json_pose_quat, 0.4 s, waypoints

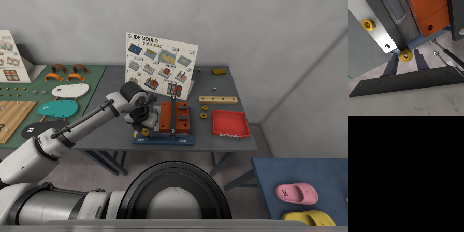R 538 123 82, 0 1 -100, -29 -96 -1, 43. Base. Head 0 54. Camera 243 0 609, 58 0 -81, 0 -100 0
{"arm": {"position": [0.538, 0.123, 0.082], "rotation": [0.004, -0.989, 0.147, 0.001], "gripper": 0.043}, "base": [0.000, 0.000, 0.000], "head": [0.001, 0.949]}

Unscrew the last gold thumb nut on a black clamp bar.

{"arm": {"rotation": [0.003, -0.988, 0.153, 0.001], "gripper": 0.000}, "head": [-0.001, 0.948]}
